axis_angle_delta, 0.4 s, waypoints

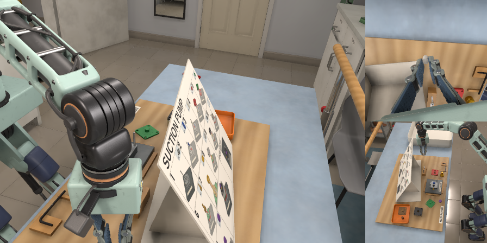R 606 -304 94, 1 1 -100, -95 -32 -1, 14. Base. Camera 778 -587 569, -20 82 -54, 96 27 6

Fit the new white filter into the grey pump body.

position: -5.6 14.4 4.3; rotation: 0.02 0.04 -1.00 11.6; gripper: 0.8
